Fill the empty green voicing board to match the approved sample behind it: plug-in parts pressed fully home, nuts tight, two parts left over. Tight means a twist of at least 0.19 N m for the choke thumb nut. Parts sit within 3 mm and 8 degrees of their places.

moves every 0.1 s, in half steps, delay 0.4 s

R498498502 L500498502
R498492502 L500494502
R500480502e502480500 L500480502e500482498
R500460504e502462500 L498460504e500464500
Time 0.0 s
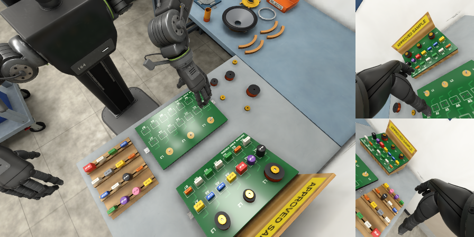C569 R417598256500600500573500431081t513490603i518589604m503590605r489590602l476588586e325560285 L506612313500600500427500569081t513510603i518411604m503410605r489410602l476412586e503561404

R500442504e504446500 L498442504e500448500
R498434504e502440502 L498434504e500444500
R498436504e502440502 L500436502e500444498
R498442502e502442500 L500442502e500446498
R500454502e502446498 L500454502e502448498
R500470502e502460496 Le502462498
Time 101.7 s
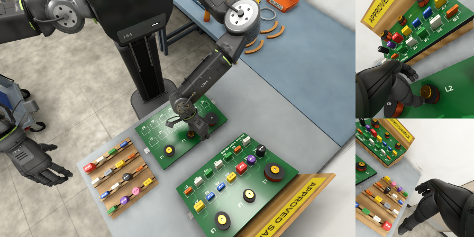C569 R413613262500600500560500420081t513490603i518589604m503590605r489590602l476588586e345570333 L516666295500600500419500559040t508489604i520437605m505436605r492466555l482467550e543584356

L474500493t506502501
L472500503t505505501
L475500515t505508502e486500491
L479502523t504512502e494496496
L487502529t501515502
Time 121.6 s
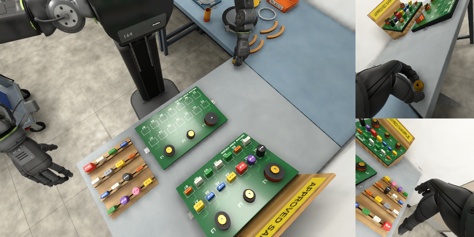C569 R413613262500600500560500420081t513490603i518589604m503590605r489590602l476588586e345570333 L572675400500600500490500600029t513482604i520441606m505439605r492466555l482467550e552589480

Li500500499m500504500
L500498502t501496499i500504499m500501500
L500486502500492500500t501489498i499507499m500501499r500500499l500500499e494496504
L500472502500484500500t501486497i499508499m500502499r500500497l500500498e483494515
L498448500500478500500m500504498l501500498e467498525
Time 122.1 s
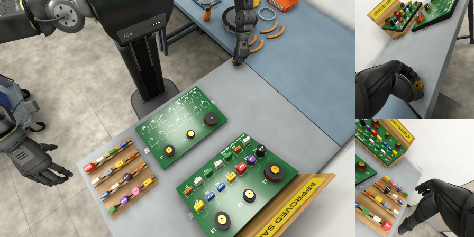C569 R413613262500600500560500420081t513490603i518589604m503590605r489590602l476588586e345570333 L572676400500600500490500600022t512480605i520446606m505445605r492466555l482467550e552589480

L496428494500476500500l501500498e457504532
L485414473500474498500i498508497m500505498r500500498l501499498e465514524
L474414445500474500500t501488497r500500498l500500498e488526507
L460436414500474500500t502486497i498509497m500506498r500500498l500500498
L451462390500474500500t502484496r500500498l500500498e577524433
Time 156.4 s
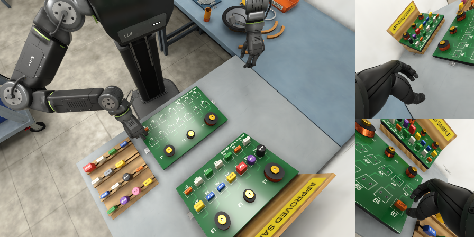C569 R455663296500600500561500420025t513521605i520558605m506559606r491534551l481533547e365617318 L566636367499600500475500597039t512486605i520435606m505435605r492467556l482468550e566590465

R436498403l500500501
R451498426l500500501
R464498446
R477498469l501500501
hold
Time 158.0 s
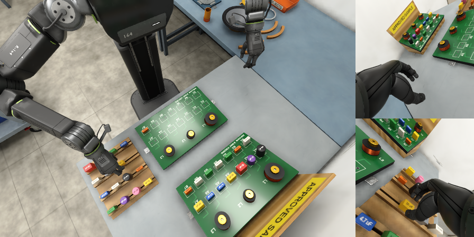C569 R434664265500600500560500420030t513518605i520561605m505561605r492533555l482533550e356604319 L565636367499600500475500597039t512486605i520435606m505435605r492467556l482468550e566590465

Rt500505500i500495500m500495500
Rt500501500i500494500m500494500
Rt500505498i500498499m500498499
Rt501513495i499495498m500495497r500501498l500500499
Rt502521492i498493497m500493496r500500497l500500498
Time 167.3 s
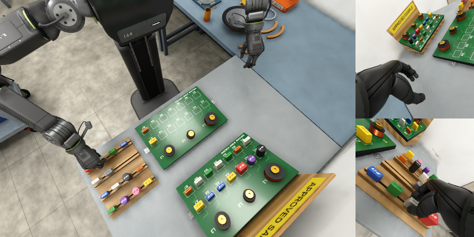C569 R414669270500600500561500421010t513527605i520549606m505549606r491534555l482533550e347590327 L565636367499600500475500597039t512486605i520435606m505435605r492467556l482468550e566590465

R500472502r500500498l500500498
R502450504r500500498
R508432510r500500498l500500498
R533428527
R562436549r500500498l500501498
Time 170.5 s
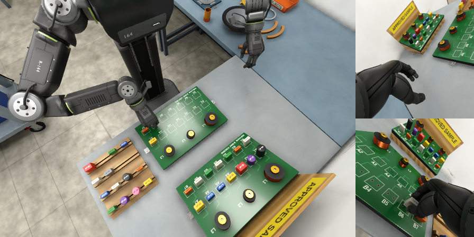C569 R468665309500600500561500421007t513528604i519548606m505548605r492535547l482535543e381613306 L565636367499600500475500597039t512486605i520435606m505435605r492467556l482468550e566591465

R498514500
R498514500
hold
hold
hold
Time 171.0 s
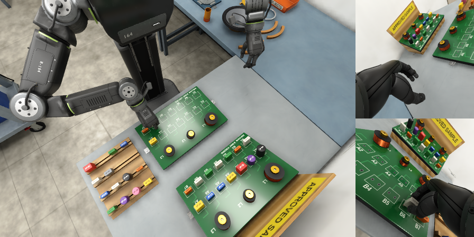C569 R468667309500600500561500421007t513528604i519548606m505548605r492535547l482535543e381614306 L565636367499600500475500597039t512486605i520435606m505435605r492467556l482468550e566591465

hold
R496506502t502523490i498487494m500491495r500501500
R496510502t502525489i498486494m500490495
R498514502
R498518500t503525489
R498522502
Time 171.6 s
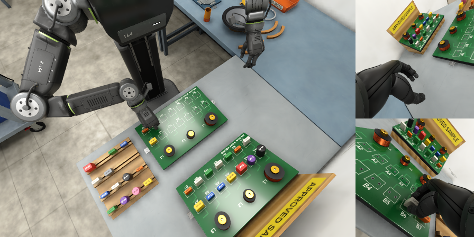C569 R468668309500600500561500421007t513528604i519548606m505548605r492535547l482535543e381614306 L566636367499600500475500597039t512486605i520435606m505435605r492467556l482468550e566591465

R496524502m499490495
R496522500
hold
hold
Rm499489495
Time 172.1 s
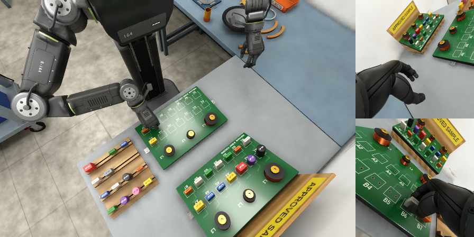C569 R468669309500600500561500421006t513529604i520547606m506548605r492536547l482535543e381615306 L565636367499600500475500597039t512486605i520435606m505435605r492467556l482468550e566591465

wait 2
R498510502
R498504502t502520492i498490496m498492496
R498502502t501507498i499496499m499497499
R498498502t500499500i500501500m500501500
R498498502t500499500m501501500
R498496502t500499500i500502500m501502500
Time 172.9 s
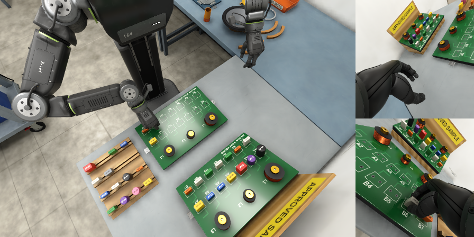C569 R468670309501600500561500421006t513529604i520547606m507547604r492536547l482535543e381615307 L565636367499600500475500597039t512486605i520435606m505435605r492467556l482468550e566591465

R498494502t500498500i500502500m500502500
R498488502t500495500i500507500m500506500r500499501l500500501
R498474500t500494500i500508499m499507500
R492460496t500499500i500503499m499503500r500498505l500499503
R473452483t500497500i500504500m499505501r500499504l501498505
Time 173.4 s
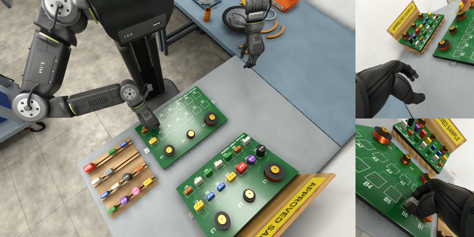C569 R468669309500600500561500421011t512526604i520550606m507550605r492536547l482535543e381615306 L566636367499600500475500597039t512486605i520435606m505435605r492467556l482468550e566591465

R448452464
R420464445t500498500r500500504l500500503
R397480430r500500504l500500501
R384490421l500500501
R382496417500498500500l500500501
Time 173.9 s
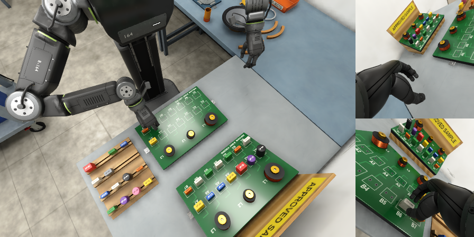C569 R466663308500600500561500421023t512521604i520556605m506557605r492534551l482533547e379612306 L566636367499600500475500597039t512486605i520435606m505435605r492467556l482468550e566591465

R393502425l500500501
R409506436
R434514455
R459520472l501500501
R477518487
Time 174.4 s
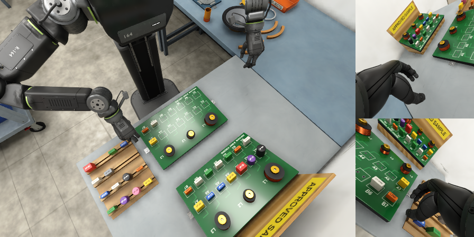C569 R446660294500600500562500421026t512520604i520558606m506559606r492534555l482533549e360599314 L565636367499600500475500597039t512486605i520435606m505435605r492467556l482468550e566591465

hold
hold
hold
hold
R500512502
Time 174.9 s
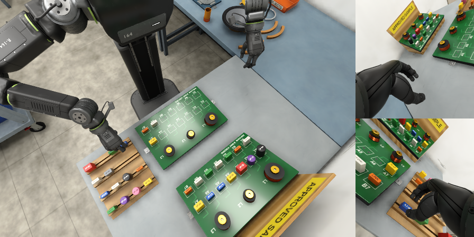C569 R436663286500600500562500421026t512520604i520558606m506559606r492534555l482533550e352593321 L565636367499600500475500597039t512486605i520435606m505435605r492467556l482468550e566591465

R502524502
R502532502
R500534502t500503500i500496500m500496500
R498530502t500505500i500494500m500494500
R498522502i500494500
Rt500505500i500494500m500494500
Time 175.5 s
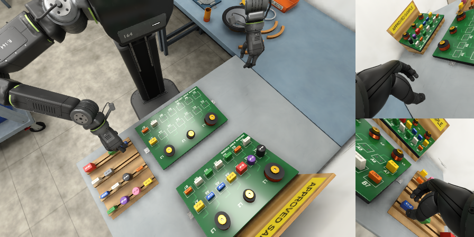C569 R436665286500600500562500421026t512520604i520558606m506559606r492534555l483533550e352594321 L565636367499600500475500597039t512486605i520435606m505435605r492467556l482468550e566591465

Rt500504500i500494500m500494500
R500502502t500504500i500494500m500494500
Rt500505500i499498499m500494499
Rt501504499i499496499m499497499
Rt501511496i498494497m499495497r500500498l500500498
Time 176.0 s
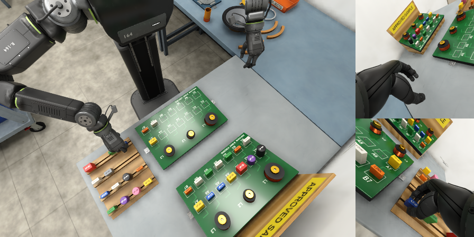C569 R436670286500600500562500421014t512525604i520551606m506552606r492534555l483533550e353596320 L565636367499600500475500597039t512486605i520435606m505435605r492467556l482468550e566591465

Rt502517493i498490496m499492495
R498498502t502518493r500500497
R498486502i498490497m499491496l500500498
R498472502r500500498
R502450502r500500498l500500498
R510434506m500491496r500500498l500500498
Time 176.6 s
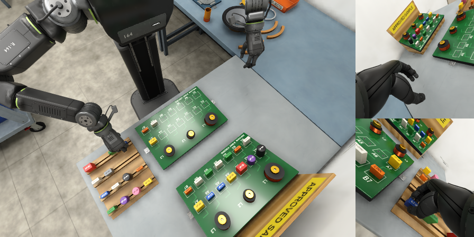C569 R436670286500600500562500421008t512528604i520548605m505548605r492534554l482533549e354596320 L565636367499600500475500597039t512486605i520435606m505435605r492467556l482468550e566591465

R541430512
R573438521i499490496r499500498l500501498
R603456528e571532439
R619476531500502500500r500500498l500501498e595544428
R628488535e613548425
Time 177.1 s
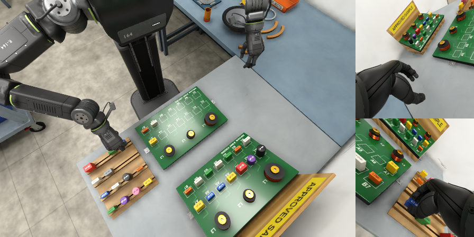C569 R436664286500600500562500421008t512528604i519548606m504548605r492534551l482533546e353594321 L565636367499600500475500597039t512486605i520435606m505435605r492467556l482468550e566591465

R630496536
R626504537r500501499l500501499
R618514533e624540453
R589532526e599526468
R557544518e569520483
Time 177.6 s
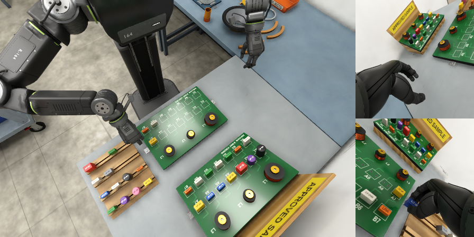C569 R457656291500600501561501421008t512528604i521548606m505548605r492534548l482534543e365600310 L565636367499600500475500597039t512486605i520435606m505435605r492467556l482468550e566591465

R528544511r499501499
R510536506
hold
hold
R498504500
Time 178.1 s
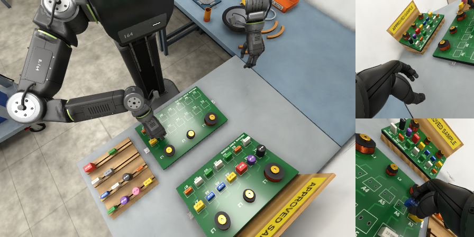C569 R477661296499600500561501421008t512528604i521548606m505548605r492535548l482535543e387607301 L566637367499600500475500597039t512486605i520435606m505435605r492467556l482468550e566591465

hold
hold
hold
hold
R498502500
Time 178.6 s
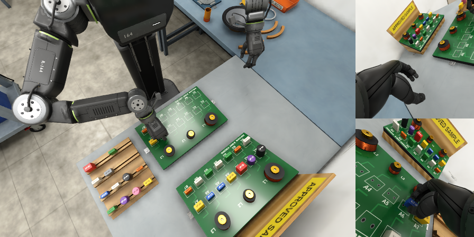C569 R478665296500600500561500421008t512528604i521548606m505548605r491536547l482535543e389609301 L566636367499600500475500597039t512486605i520435606m505435605r492467556l482468550e566590465

R500504500
R500506500
R500508500
R498510502
R498512502
R498514502
R498514500
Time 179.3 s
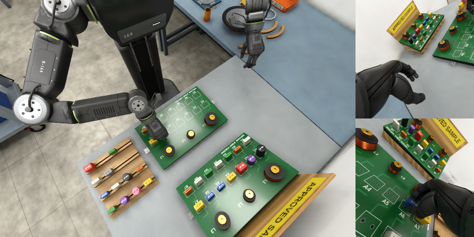C569 R478666296500600500561500421008t512528604i521548606m505548605r491536547l482535543e389610301 L566636367499600500475500597039t512486605i520435606m505435605r492467556l482468550e566590465

hold
R498510500
hold
hold
hold
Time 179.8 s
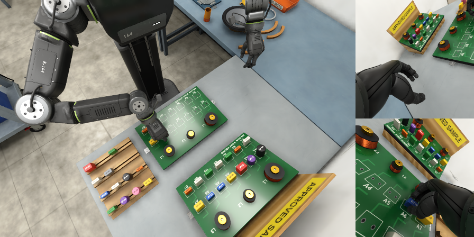C569 R478668296500600500561500421008t512528604i521548606m505548605r491536547l482535543e389611301 L565636367499600500475500597039t512486605i520435606m505435605r492467556l482468550e566590465

R496508502t503524490i497487494m499489494
R496510502t503525489i497486494
R496514502t503526489m500488494
R496518502
R498522502
R498524502m498490495
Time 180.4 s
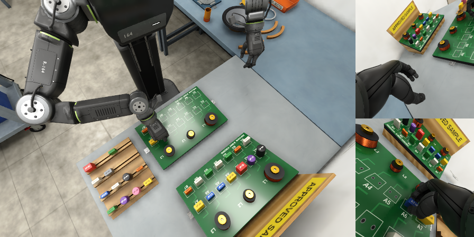C569 R478669296500600500561500421007t512528604i521547605m504548605r491536547l482535543e390611302 L566636367499600500475500597039t512486605i520435606m505435605r492467556l482468550e566590465

R498522502
R498518502
hold
Rm499488495
hold
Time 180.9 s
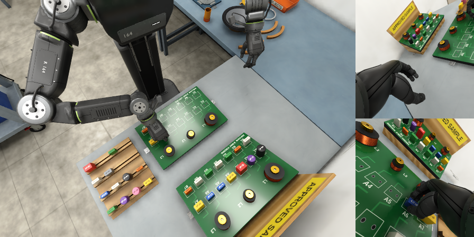C569 R478670296500600500561500421007t513527604i522547605m507547604r491536547l482535543e390612302 L565636367499600500475500597039t512486605i520435606m505435605r492467556l482468550e566590465

hold
R498508502
R498504504t502520492i496491496m497491495
R498500504t501507498i499497499m499497499
R498498504t500499500i500501500m500501500
Rt500499500i501501500
R498496502t500498500i501502500m501502500
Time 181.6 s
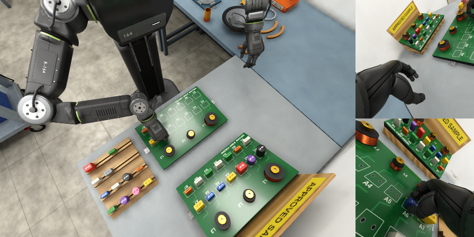C569 R478670296500600500561500421007t512527604i522547605m508547605r491536547l482535543e390612302 L565636367499600500475500597039t512486605i520435606m505435605r492467556l482468550e566590465

R498494502t500498500i500502500
R498488502t500495500i500507500m501507500r500499501l500499501
R496472502t500495500i499508500m499508500r501498503l500500502
R490458498t501500500i499503500m498504500r500499505l500499503
R466450489t501499500i498504500m498504500r500499504l501498505
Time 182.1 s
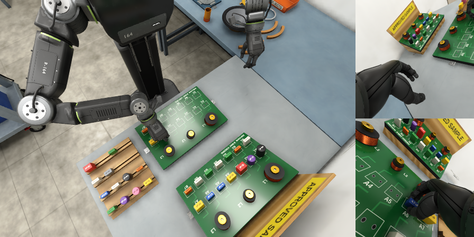C569 R478670296500600500561500421012t512525604i522550605m508550605r491536547l482535543e390612302 L566636367499600500475500597039t512486605i520435606m505435605r492467556l482468550e566591465

R437452479l501499503
R402466466m499502500r500500502
R376482457t500499500r500500502l500500501
R360492452
R354498450r500500502l500500501
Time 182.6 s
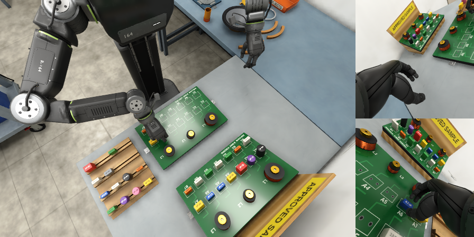C569 R477665296500600500561500421022t513522604i521556605m506556605r491534551l482534546e388609301 L566636367499600500475500597039t512486605i520435606m505435605r492467556l482468550e566590465

R354498450r500500502l500500501
R356500450
R370500456l500500501
R388498463
R413498472500498500500
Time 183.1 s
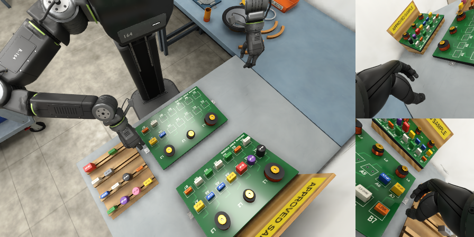C569 R451661287500600500561500421025t513521604i520558605m505558605r491534554l482533548e365599310 L565636367499600500475500597039t512486605i520435606m505435605r492467556l482468550e566590465

R437498479
R461500488
Rl501499500
hold
hold
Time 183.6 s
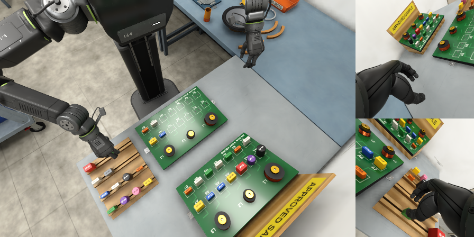C569 R428661279500600500562500421025t513520604i520558605m505558605r491534555l482534549e350590324 L565636367499600500475500597039t512486605i520435606m505435605r492467556l482468550e566590465

hold
R498512504
R498526504l500500501
R500540504
R500542502t500502500i500497500m500497500
R498536500t500504500i500495500m500495500
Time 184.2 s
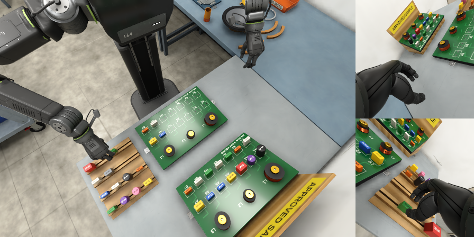C569 R425661278500600500562500421025t513520604i520558605m505558605r491534555l482533550e348588326 L565636367499600500475500597039t512486605i520435606m505435605r492467556l482468550e566590465

R498526502t500504500i500495500
R498516502t500504500i500494500m500495500
Rt500504500i500494500m500495500
R500502502i500494500m500495500
Rt500504500i500494500m500495500
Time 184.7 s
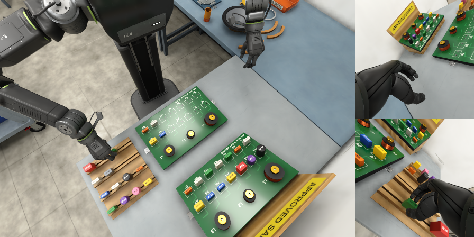C569 R425667278500600501562500421022t513522604i520556605m505556605r491534555l482533550e349590325 L565636367499600500475500597039t512486605i520435606m505435605r492467556l482468550e566590465

Rt500502500i500499500m500495500
Rt500504499i499497499m500498499l500500499
Rt501511496i499495497m500496497r500500498l500500498
R498498502t501517494i498491497m499494496l501500498
R498486502r500500497l501500498
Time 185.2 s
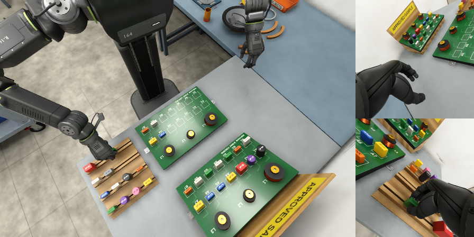C569 R425669278500600500562500421010t513526605i520549606m505549605r491534555l482533550e349591324 L565636367499600500475500597039t512486605i520435606m505435605r492467556l482468550e566590465

R498472502i498491497m499493497l501500498
R502450504r500500498
R508432508t502515495r500500498l500500498
R533426525500502500500r500500498l500500498
R558432546
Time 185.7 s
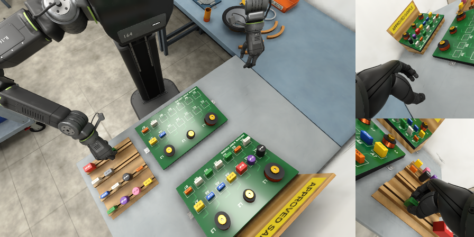C569 R425669278500600500562500421008t513528604i520548606m505548605r492534554l483533548e349591324 L565636367499600500475500597039t512486605i520435606m505435605r492467556l482468550e566590465

R587452564r500500498l500501498
R601474578
R610488583e569536431
R612496585r500501498l500501499e583542424
R612496585e599550424
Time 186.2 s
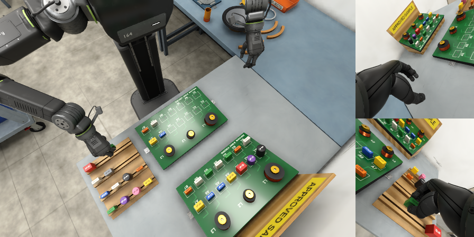C569 R429657281500600500561500421007t512528604i520548606m505548605r492533551l482533546e348588325 L565636367500600500475500597039t512486605i520435606m505435605r492467556l482468550e566590465

R612498587e615558427
R614498587e631554428
R614500587e651530427
R610508583e669484425
R597518576e677448434
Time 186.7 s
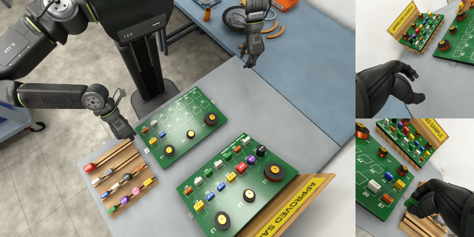C569 R448655294500600500561501421007t513528604i520548606m505548605r492534548l482534544e361596313 L565636367500600500475500597039t512486605i520435606m505435605r492467556l482468550e566591465

R568536555r500501499l500501499e648446456
R540548534e605464477
R517548515e562484491
R504538508500500500500e538492496
R498524502
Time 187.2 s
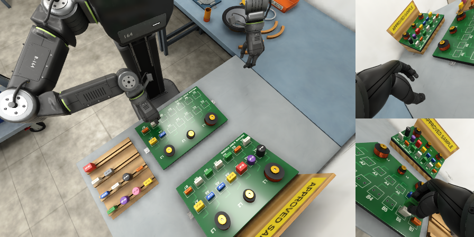C569 R473656313500600501561500421007t513528604i520548606m505548605r492534548l482535543e390599298 L565636367500600500475500597039t512486605i520435606m505435605r492467556l482468550e566591465

hold
hold
hold
hold
R498498502500502500500
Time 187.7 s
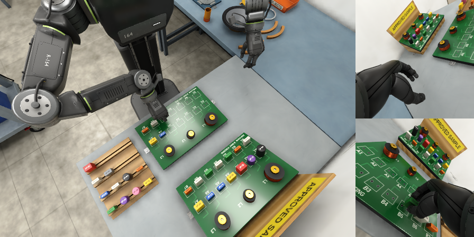C569 R478664317500600500561500421007t513528604i520548606m505548605r492535547l482535543e404595295 L566636367499600500475500597039t512486605i520435606m505435605r492467556l482468550e566591465

R498500502
R500502502500504500500e514490497
R500506500e516488497
R500508500e516488497
R498510500e512494499
R498512502e508500500
